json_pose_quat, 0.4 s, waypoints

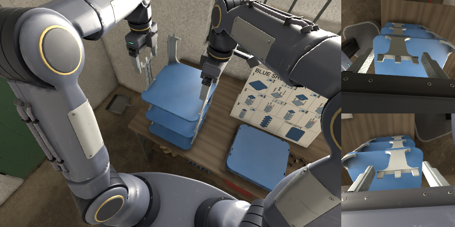R 429 -27 431, 0 2 -100, -96 28 0, 94. L 499 211 434, 0 -1 -100, 96 -28 1, 94. Base. Camera 41 16 834, 53 12 -84, 22 -98 0
{"right": {"position": [0.429, -0.027, 0.431], "rotation": [0.006, -0.599, 0.801, 0.007], "gripper": 0.094}, "left": {"position": [0.499, 0.211, 0.434], "rotation": [0.004, 0.801, 0.599, -0.001], "gripper": 0.094}, "base": [0.000, 0.000, 0.000]}

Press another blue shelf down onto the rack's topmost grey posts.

{"right": {"position": [0.433, -0.048, 0.488], "rotation": [0.004, -0.654, 0.757, 0.003], "gripper": 0.054}, "left": {"position": [0.500, 0.193, 0.491], "rotation": [0.001, 0.834, 0.552, 0.001], "gripper": 0.054}, "base": [0.000, 0.000, 0.001]}
